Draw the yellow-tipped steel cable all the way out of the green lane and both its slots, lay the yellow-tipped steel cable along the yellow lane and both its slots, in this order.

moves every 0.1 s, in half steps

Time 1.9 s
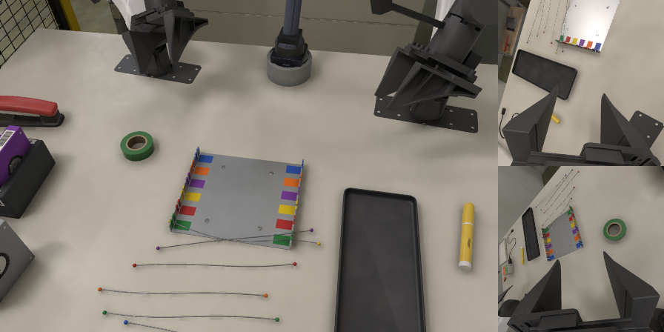C549 R459613406520574436417547528075 L553613380456581461495541591075

R500500500500500500493 L500500500500500500493
R502500492504502498500 L494500494496510496500
R507500480510506494485 L485500485490526490492
R513500467515512485500 L475500475481546485500
R516500455521516481493 L465500468475566481493
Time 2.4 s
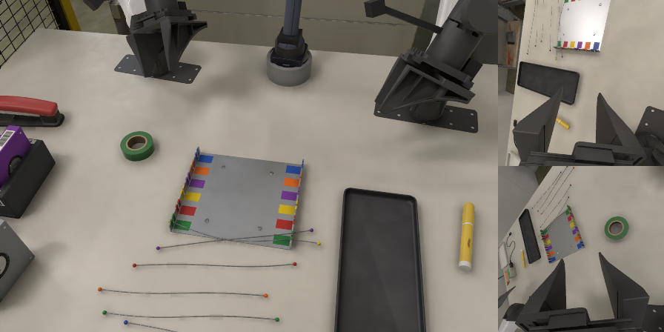C549 R460614402521578440421549536053 L550614377454581464516547587053

R518502445525520477500 L454502462469578479500
R519506435527522475493 L446504456465586478493
R519510429531524473500 L442508453463590478500
R517508427531526473493 L442508455461592480493
R517508427531528473500 L444512454461592484500
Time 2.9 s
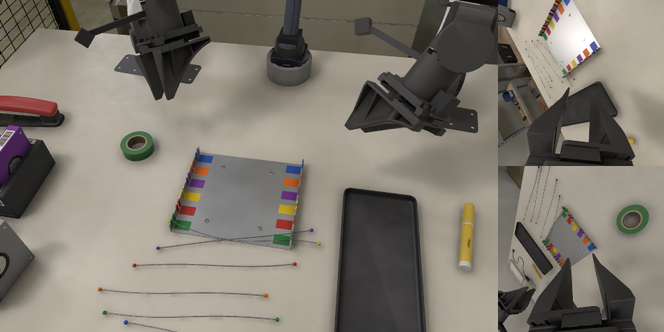C549 R464615387527585456440551562039 L537615367448582475572558538039

R517510425531528475492 L446516452461590486492
R519514427531530475500 L446518450459590486500
R519520431533530472493 L446518452457590488493
R517524435535530472500 L444520454458590492500
R517528433535530472493 L444524456458590494493
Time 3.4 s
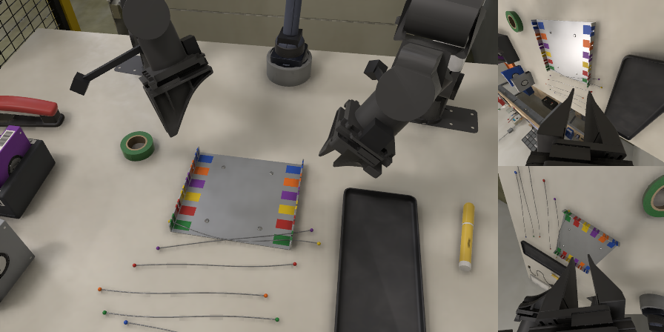C549 R469619370537588470468542585017 L525620355443581488578549461017

R517532433535532472500 L446528456458590496500
R519538433535532472497 L448530456458590496497
R519540437535532472500 L450534456458590498500
R519538441535532474500 L452538462458586502500
R520540447533532474500 L454542464460582504500
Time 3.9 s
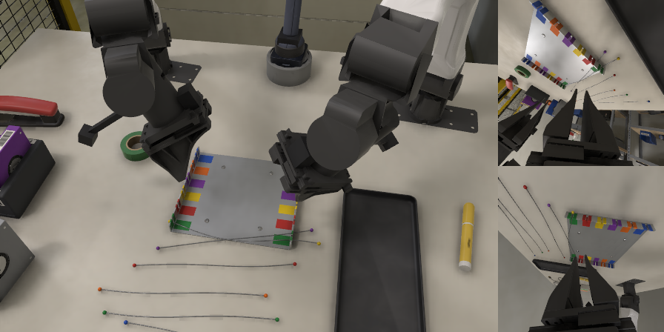C549 R473627354550585482499521598014 L514628345441581502529523407014

R516542455531528477500 L459542468464574504500
R512544463527524479500 L465542472468564505500
R509544468523520483500 L471542477474554505500
R507538478517516487500 L477538483482540505500
R507534484512510491500 L481532487488526505500
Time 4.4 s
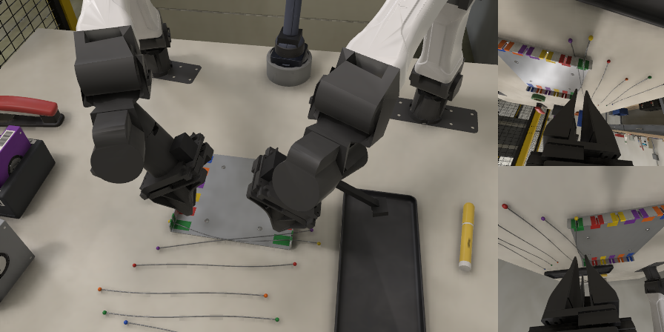C549 R476637346559580488517502599014 L507637339441580510486502401014

R506524490 L486522493494514502500
L492510496496506502500
R502504496500502498500 L494504498498504502500
L496502500
L496500500500502502496
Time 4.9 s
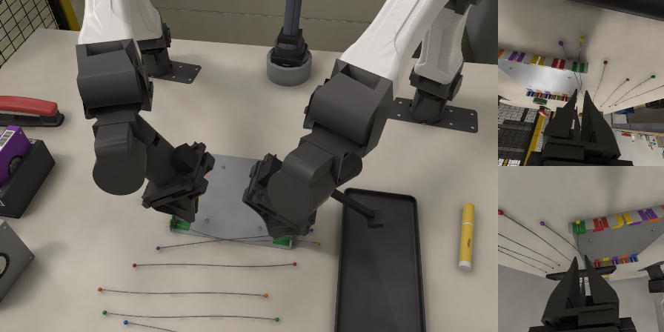C549 R476639345559580488518501598014 L506639339441580511482500402014

R498512500502502494500 L492510502500498504500
R496530500501504488500 L484524509502496506500
R496540500501506488500 L484536511502494506500
R500538498 L488538507
R500528496 L494530504
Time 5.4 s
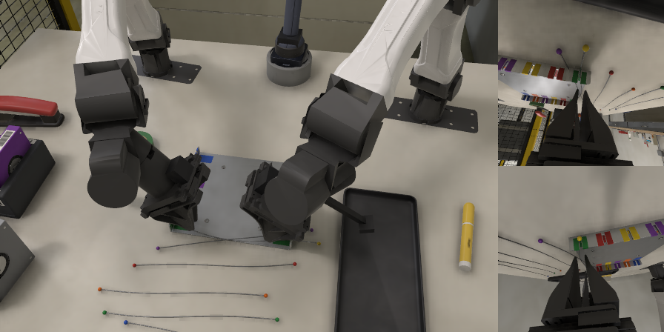C549 R475645345563576487521499598014 L504646340439578510485500401010

R500516498 L496516502
hold
hold
hold
R502506500 L496508502504498500500
R504512500500498498500 L496514502
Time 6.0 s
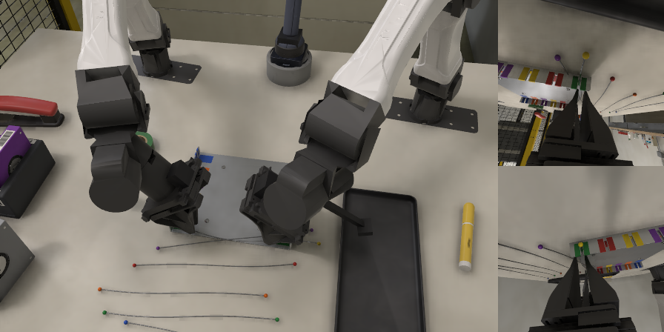C549 R475647345563576487521499598014 L504648340439579510485501401010

R504512502 L496512502504498500500
R504510502 L494508500
L496508500
R500508500500500500486 L496508500500500502490
hold
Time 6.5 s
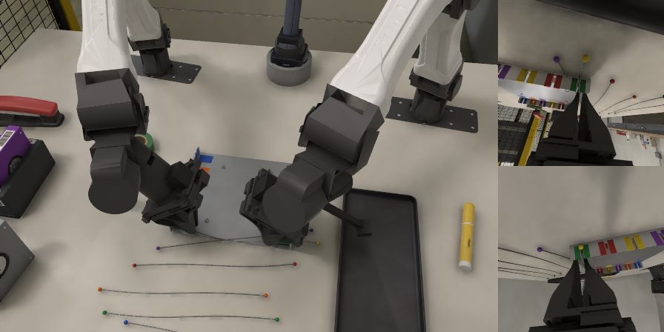C549 R476648345564575488520499598000 L503648340439578510486501401000

hold
hold
R500504500 L498504504
R498486502 L498484508
R498466502 L500462510
R496448504 L498446510
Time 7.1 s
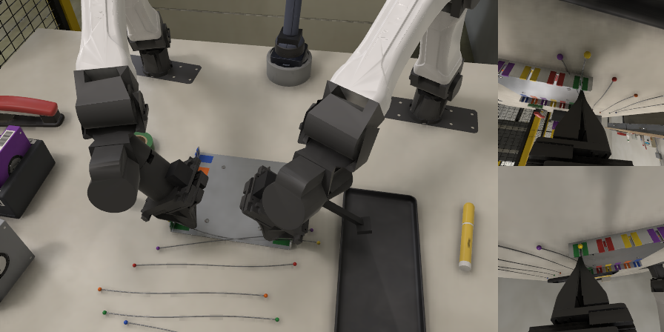C549 R476645345564576488520498598000 L503646340439579510486502401000

R494446504 L496444506
R496462502 L496462504
R498482500 L498480502502500500500
hold
hold
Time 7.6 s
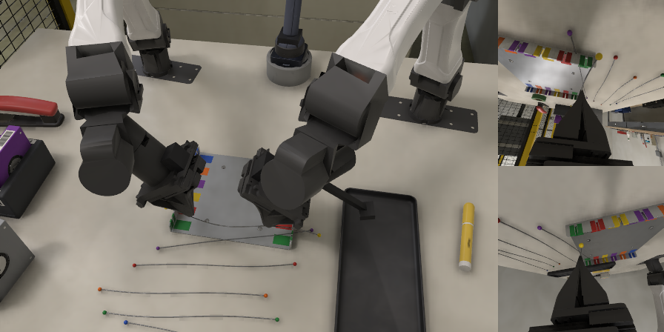C549 R475639346564576488520498598000 L503638341439579510486502401000

R498496500
hold
hold
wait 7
R499496522 L503500526
R502498546 L506502550
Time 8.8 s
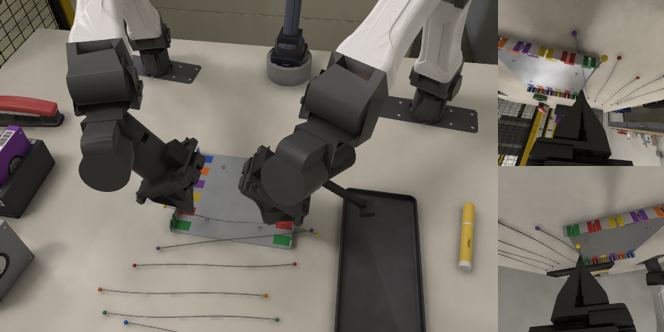C549 R475638348564576488520498598000 L503638344439578511486503401000

R503510558 L509510564
R503522558 L511522562
R502532544 L510534548
R503534528 L509538528
R503526518 L507528516
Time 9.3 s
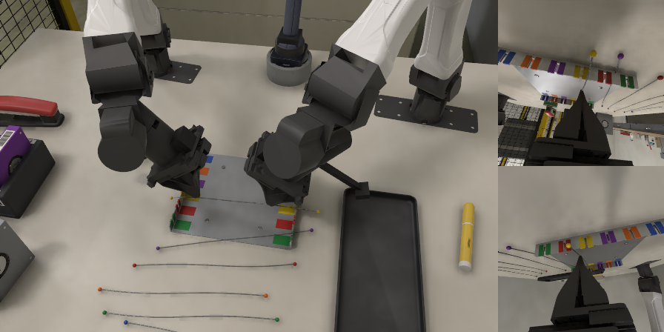C549 R477644359565575488520499598000 L505645355439578512485503401000

R501514516 L505514512
R501506516 L505508512
R501504518 L507504514
R501502518 L507502514
R501502518 L505500512
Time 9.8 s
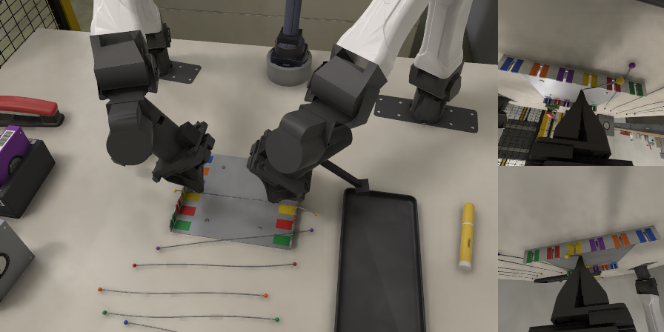C549 R478645363565575488519499598000 L505646358438578512485503401000

R499502512 L504500508
R498502506
hold
hold
hold
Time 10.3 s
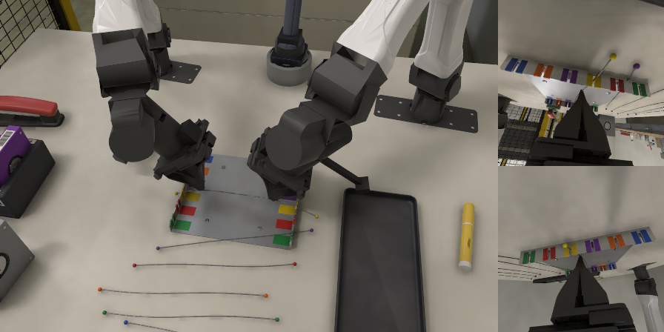C549 R478645364565575488519499598000 L506646359438578512485503401000

hold
hold
hold
hold
R498504494 L502504492
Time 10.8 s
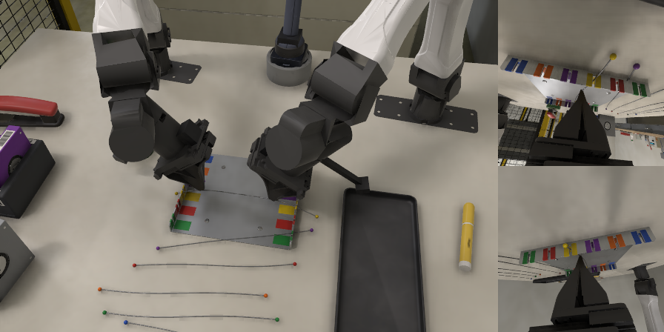C549 R478645364565575488519499598000 L506646359438578512485503401000

R497508488 L503506486
R497512486 L501508484
R497512486 L501508484
R497508488 L501506488
hold
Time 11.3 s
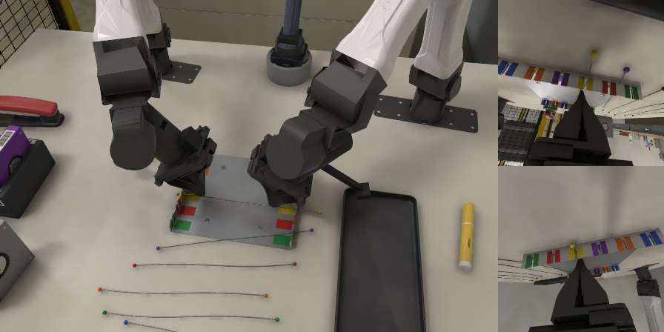C549 R478647362565575488520498598000 L506647356439578511486503401000

L500500498
hold
hold
R498502496500500502520 L500502500500500500520
hold
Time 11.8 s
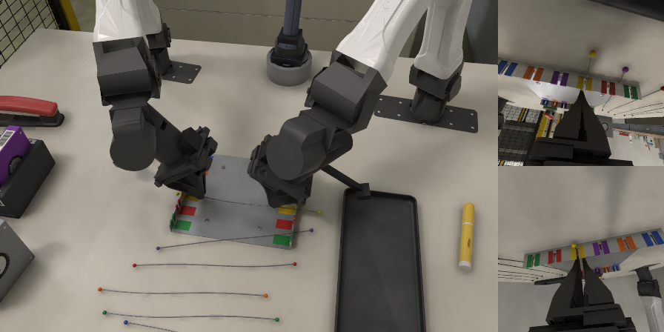C549 R478647361564576488520498598017 L506647356439578511486503401009

hold
hold
R498498500500500502511 L500496500500500500511
R496480500 L504478498
R492456500500500500510 L508454498500500500510
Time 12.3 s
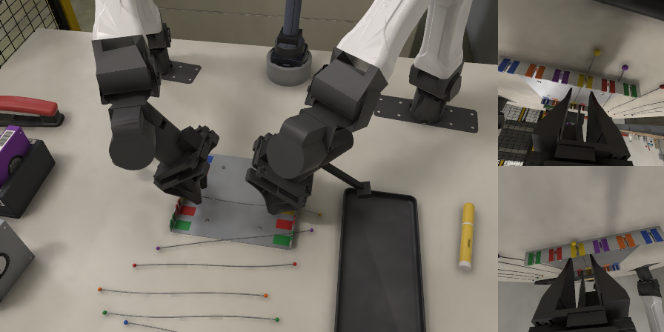C549 R477645361564576488520498598040 L506645356439578511486503401040

R482432503 L518430495
R470420507500500500509 L528418495500502500509
R458418510 L542416494
R448424510 L550422492
R444436511 L554436492
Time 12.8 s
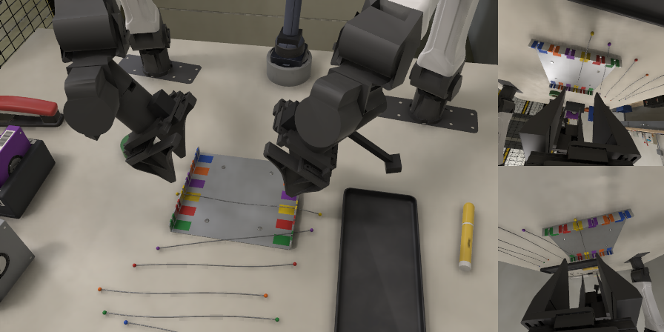C549 R468628363564576488520498598050 L515627354439579511486503401050

R448448510 L550450494
R466466508 L534468496
R486484505
L504494500
hold
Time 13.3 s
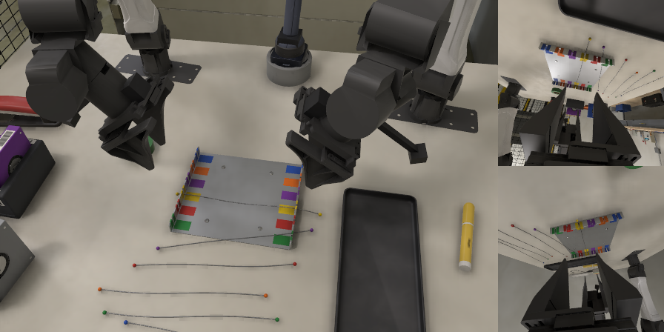C549 R462623364563576488520498598050 L521623353439579511486503401050

hold
hold
hold
hold
hold
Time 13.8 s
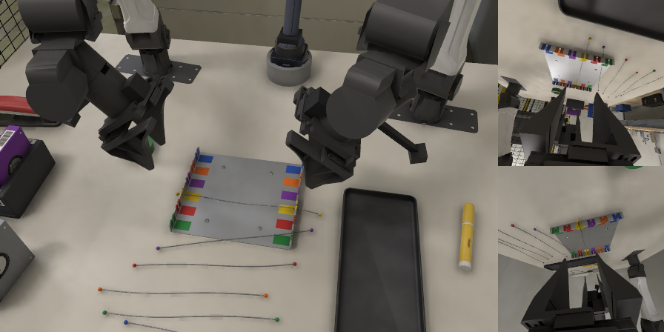C549 R462623364563576488520498598050 L521623353439579511486503401050

hold
hold
hold
hold
hold
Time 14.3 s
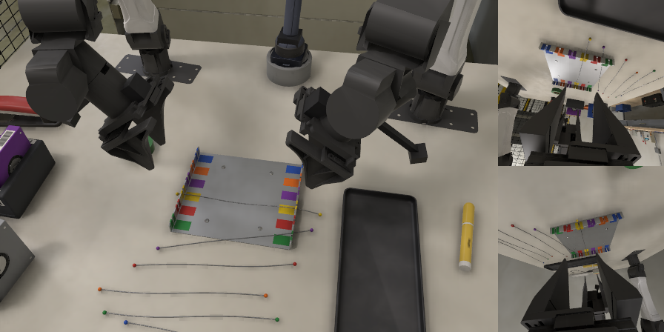C549 R462623364563576488520498598050 L521623353439579511486503401050

hold
hold
hold
hold
hold
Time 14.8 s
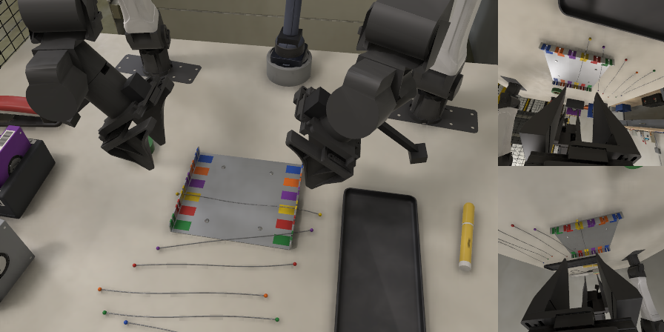C549 R462623364563576488520498598050 L521623353439579511486503401050

done
